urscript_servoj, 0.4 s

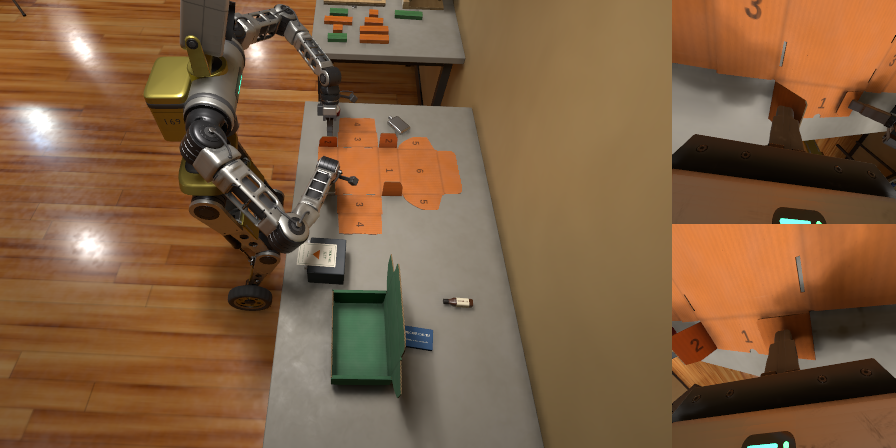R joints 55 38 -88 108 65 -57 71, 354 -41 20, 1 42 -91, -3 -91 -42, 0. L joints 57 59 -83 114 80 -60 50, 360 161 61, -1 -38 -92, -3 -92 38, 0. Torso joints 437. Base. Camera 349 -908 1117, 2 54 -84, 100 -2 1
servoj([0.9566, 0.6692, -1.5384, 1.8911, 1.1357, -0.9862, 1.2444]) # right
rq_move(255) # right
servoj([1.0027, 1.0239, -1.4478, 1.9943, 1.4044, -1.0488, 0.8693]) # left
rq_move(255) # left
set_torso([0.437])
set_base([0.000, 0.000, 0.0000])

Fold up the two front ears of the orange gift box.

servoj([0.9492, 0.6621, -1.5421, 1.8781, 1.1332, -0.9761, 1.2397]) # right
servoj([0.9501, 0.9106, -1.5055, 1.9086, 1.3355, -0.9401, 0.9011]) # left
rq_move(254) # left
set_base([0.000, 0.000, 0.0005])
